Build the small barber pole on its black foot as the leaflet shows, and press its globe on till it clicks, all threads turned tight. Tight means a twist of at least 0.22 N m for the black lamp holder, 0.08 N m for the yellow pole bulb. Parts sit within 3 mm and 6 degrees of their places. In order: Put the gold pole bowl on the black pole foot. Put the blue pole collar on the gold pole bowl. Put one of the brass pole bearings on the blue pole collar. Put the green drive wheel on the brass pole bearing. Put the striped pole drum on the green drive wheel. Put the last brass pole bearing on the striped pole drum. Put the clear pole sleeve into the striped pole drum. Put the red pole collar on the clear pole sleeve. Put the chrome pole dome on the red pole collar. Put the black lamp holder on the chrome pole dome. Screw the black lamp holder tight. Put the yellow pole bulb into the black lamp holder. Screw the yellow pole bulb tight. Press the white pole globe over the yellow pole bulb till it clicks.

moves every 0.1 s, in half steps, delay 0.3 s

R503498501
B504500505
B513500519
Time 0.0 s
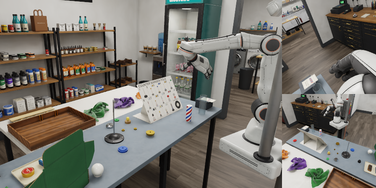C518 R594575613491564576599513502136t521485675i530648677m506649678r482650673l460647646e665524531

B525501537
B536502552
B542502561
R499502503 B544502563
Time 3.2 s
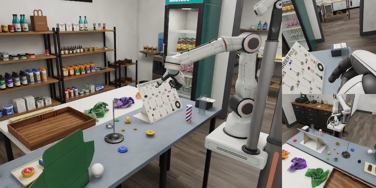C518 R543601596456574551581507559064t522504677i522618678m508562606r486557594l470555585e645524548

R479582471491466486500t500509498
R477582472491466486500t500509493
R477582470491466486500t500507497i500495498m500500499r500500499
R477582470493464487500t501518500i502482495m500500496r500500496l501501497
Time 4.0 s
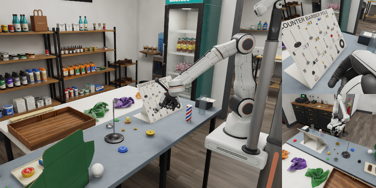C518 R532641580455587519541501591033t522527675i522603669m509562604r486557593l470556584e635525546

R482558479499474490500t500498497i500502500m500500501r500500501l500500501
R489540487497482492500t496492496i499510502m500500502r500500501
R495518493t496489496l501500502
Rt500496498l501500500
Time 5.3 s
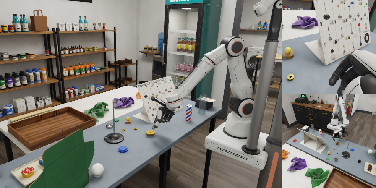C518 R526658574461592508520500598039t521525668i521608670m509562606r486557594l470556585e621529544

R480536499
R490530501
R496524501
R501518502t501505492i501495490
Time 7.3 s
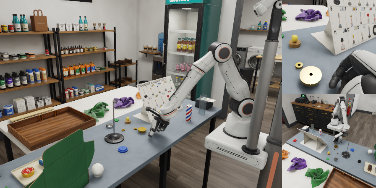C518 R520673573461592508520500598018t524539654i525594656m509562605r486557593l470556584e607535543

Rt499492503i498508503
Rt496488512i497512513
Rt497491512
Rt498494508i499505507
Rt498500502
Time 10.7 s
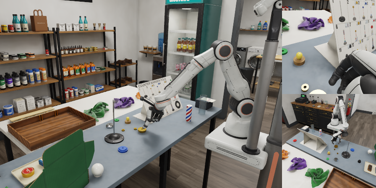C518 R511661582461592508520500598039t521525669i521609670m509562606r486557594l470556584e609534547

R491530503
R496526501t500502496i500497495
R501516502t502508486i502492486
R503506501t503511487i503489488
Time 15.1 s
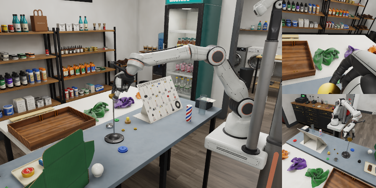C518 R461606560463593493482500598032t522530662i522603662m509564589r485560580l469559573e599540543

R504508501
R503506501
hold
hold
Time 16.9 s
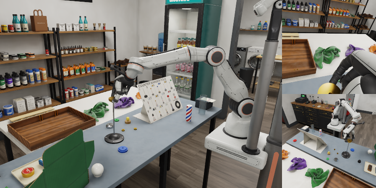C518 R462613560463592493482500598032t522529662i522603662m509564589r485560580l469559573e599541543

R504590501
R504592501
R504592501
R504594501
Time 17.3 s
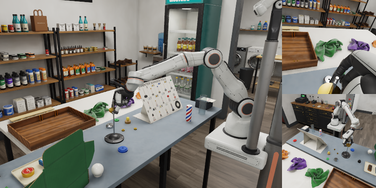C518 R461633560463593493481500598032t522529662i522603662m509564589r485560580l469559573e595544543

R504590501
R504580501
R504566501t501508499i501492498r500501499
R504542499t500503500i500497500
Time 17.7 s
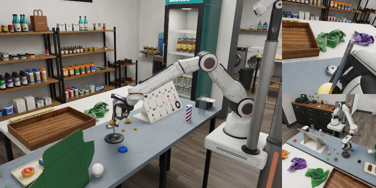C518 R462656560463593493481500598032t522529662i522603662m509564589r485560580l469559573e588550542

R504526499t500500501i500500501r500499500
R504512499t499499503i499501503r500499500
Rt499499504i500501504
Rt499498505i500501505
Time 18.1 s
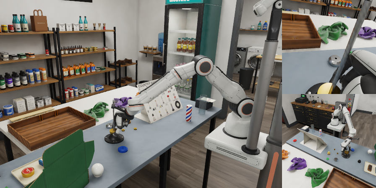C518 R462665560463592493481500598034t522528662i522604663m509564589r486560580l469559573e585554542

Rt500497505i500502505
R503494501
R504482501t500499501i500501501m500499507r500499506l501497503
R511470496500502500500i500501500m500497510r500499505l501496505
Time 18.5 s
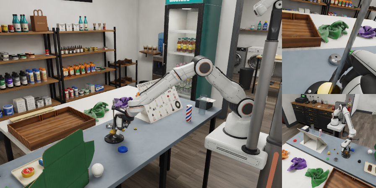C518 R462666560463592493481500598038t521526668i521607670m509564589r486560580l469559573e584554542

R529464487500508500500m500498511r500498510l501498507
R544468476501514502500t500501496i500499495m500500510r500499510l501499509
R551478458501518502500t501504493i500499500m500501506r500499507
R554490443499520503500t500504499i500496500m500501501r500500501l500500502
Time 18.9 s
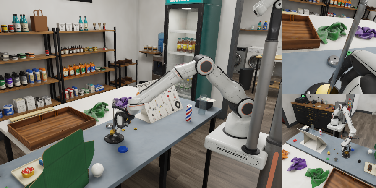C518 R464661559462592494484500599039t521525670i521609671m509561599r486558587l470556578e587551541

R550500427499522503500t500500498i500498496m500500501r500500501l500500501
R546508415500522500500t500501500i500499499m500500501r499500500
R538514410500522500500t501506498i501496500m500500497r500500497l501501498
R532516412500520500500t500501497i500501499m499500500r501500500l501500500
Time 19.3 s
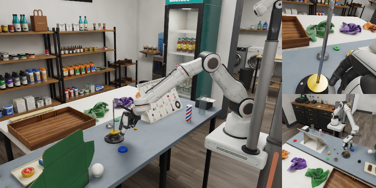C518 R476659546459591500501500600033t522528665i521604666m509562605r486557594l470555584e592547535

R524512430500514500500t500502499i501497497m500500499r500500499l500500499
R517510452500510500500t500505499i501493497m500500496r500501496l500501497
R508506476t500498498i500501497m500500501r500500501l500500501
R504502494t500498500i499502500m500500502r500500502l501500502
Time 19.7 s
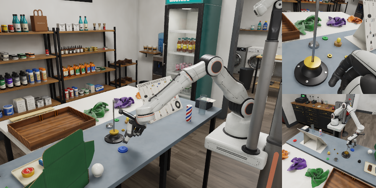C518 R482661529459591506514499599029t522532663i522602665m509562604r486557592l470555583e591551525

Rt500502499i500498499m500500499r500500499l501500499
Rt500498499i500502498m500500501r500500501l500500501
R502498499m500500502
Rt500496499
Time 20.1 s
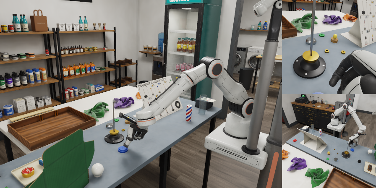C518 R483662527459591507515499599028t522532662i522601664m509562604r486557592l470556583e591552523

hold
R500500500
hold
hold
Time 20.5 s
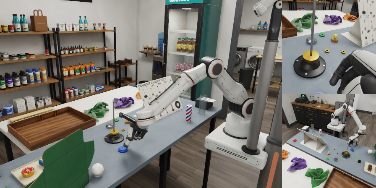C518 R483662527459591507515500599032t522529660i522604662m509562605r486557594l469555585e591552523

hold
R491516503
R480534503
R476544504
R480538505
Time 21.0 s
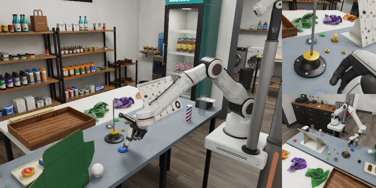C518 R482663527459591507515500599033t522529660i522604662m509562605r486557594l469555585e589554523

R489534504
R494528502t501503495i501497495
R498516501t502505495i502495495
R503506501t500500499i500499499
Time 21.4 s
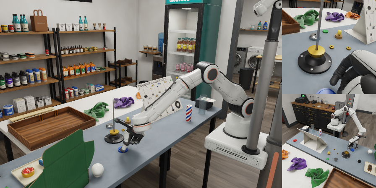C518 R477672528460591507515499599033t522529660i522604662m509562605r486557594l469555585e584560522

Rt499503501i500497501m500500499r500500499l501500499
Rm500500496r500500497l501500497
Ri500496499r500500496
R503500501t500504499m500500496l500501497
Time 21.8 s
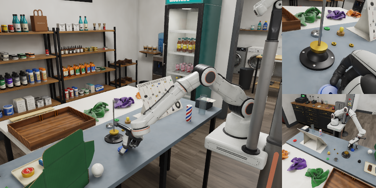C518 R477675528459591507515500599030t523531657i523602658m509562605r486557593l470555584e583562522

R503498501r499501497l500501498
Rm500500498
R502496499
hold
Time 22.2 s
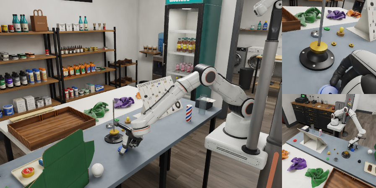C518 R477675528459591507515500599029t523531658i523602658m509562600r486557590l470556581e583562522

R503496501
hold
Rt500505498i501495498m500500498r500501498l501500498
Rm500500497
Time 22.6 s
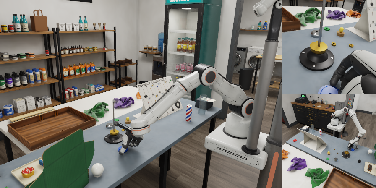C518 R477674528459591507515500599029t523531657i523601658m509562599r486558588l470557580e583561522

R502494499t500506498i501494498r500501497l500501498
R503476503t500507498m500501498l500501498
R503452508t500508498i501493498m500501498r500501498
R505426520498496501500i501492498m500501498r500501498l501500498
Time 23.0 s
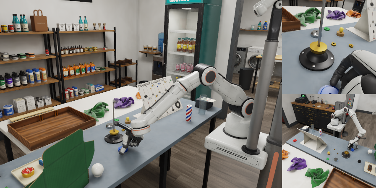C518 R477674528459591507515499599029t523531657i523601658m509562596r486559586l469557578e583561522

R506408530500492500500t501509497i501492497m500500498r500501498
R508398540500490500500
R510400545500490500500t501511497i502490497m500500498r500501498l500501498
R509402550500488500500
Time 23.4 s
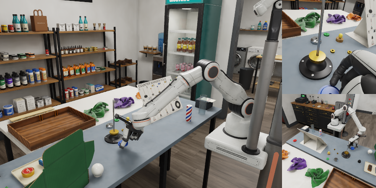C518 R477657533458591505511500599029t523531657i523601658m509563594r486560583l470558576e589553526

R507402550500486500500t501512497i502489497m500501497r499501498l500501498
R506402551500486500500
R506404551502488499500
R500404553502486499500i501488496m500500499r500501498l500500499
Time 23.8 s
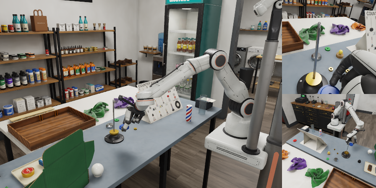C518 R478639542458591501502500600029t523532657i524601658m509563592r486560581l469559574e601541534

R495408553500484500500
R485416554501486502500
R474424552501486502500
R468444541500488500500
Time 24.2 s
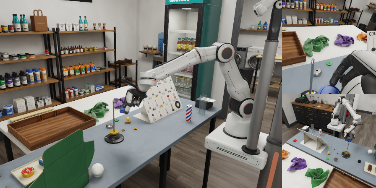C518 R478619553459591496491500600030t523532657i523602659m509564590r486561580l468559572e610534541

R470466528501492502500
R481484513501496502500
hold
hold
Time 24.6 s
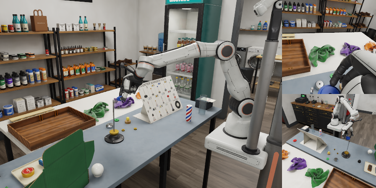C518 R471607561460591492482500598029t523532657i523602659m509564590r486561579l468559572e610534544

R504498501
R503498501501500502500
hold
R493498498
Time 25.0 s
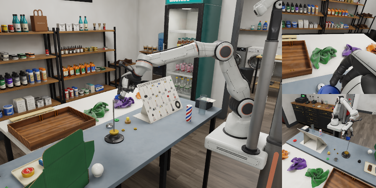C518 R471606562459591492482500598029t523532657i523602659m509564590r486561579l468559572e610534544

R475500494
R463500492501500502500
R459502493503500501500
R471500496
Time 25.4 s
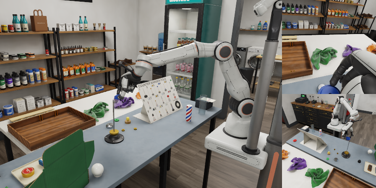C518 R468606561459591493481500598029t523532657i523602659m509564590r486561579l468559572e607535544

R489504498501500502500
R500504500
R504506501
R504508501
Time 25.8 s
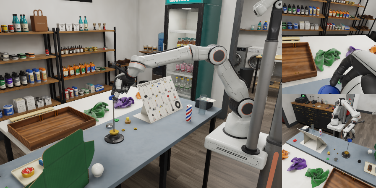C518 R461607560459591494482499598029t523532657i523602659m509564590r486561579l468559572e601539543

R504510499
R502506499
hold
hold
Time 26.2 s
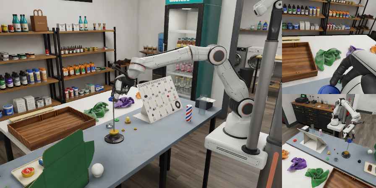C518 R461610560458591494482498598029t523532657i523602659m509564590r486561579l468559572e601539543

hold
hold
hold
R505496502
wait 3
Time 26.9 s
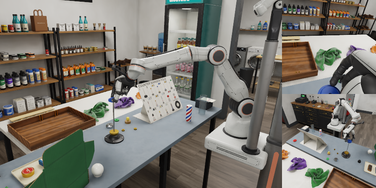C518 R461610560458591494482498598029t523532657i523602659m509564590r486561579l468559572e601539543

R504518501
R504540501
R503564501t499512496
R502594499t500512497
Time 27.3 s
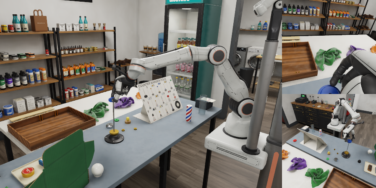C518 R461610560458590494482498598030t523532657i523601658m509564590r486561579l468559572e601539543

R500600500
R504584501
R504584501
R503588501
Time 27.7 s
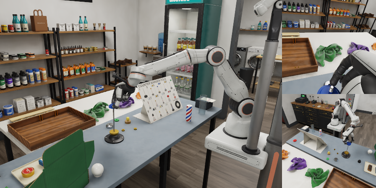C518 R461626560459591494482499598030t522531657i523601658m509564590r486561579l468559572e598542543

R502584499
R504582501
R504572501
R504556501t501509497i501492497
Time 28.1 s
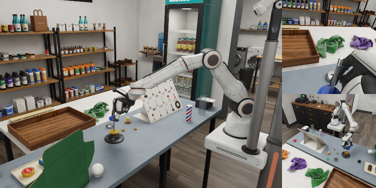C518 R461647560458591494481498598030t523531657i523601658m509564590r486561579l468559572e592546542

R502536499t500503499i500497499
R504524499t500499501i500500501
R503510501t498499502i500501503
Rt498498504i499502505
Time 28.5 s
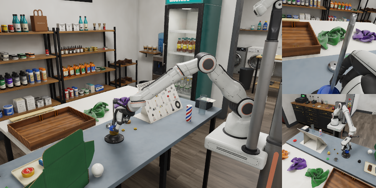C518 R461659560458591494481498598030t524531657i523601658m509564590r486561579l468559572e587551542

Rt499497506i499503506
Rt501497506i499503505
R502496499t500499504i499502504
R502480499t499500501i500500501
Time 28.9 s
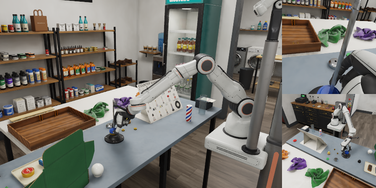C518 R461661560458590493481498598033t522529660i522603663m509564590r486561579l468559572e587551542

R507464502t499500500i500500499m500499506r500499502l500499502
R520462510500502500500m500499508r500497509l501497508
R537470521499504498500t500502495i500499495m500499514r500496514l502497512
R555484535501506496500t502508489i502493490
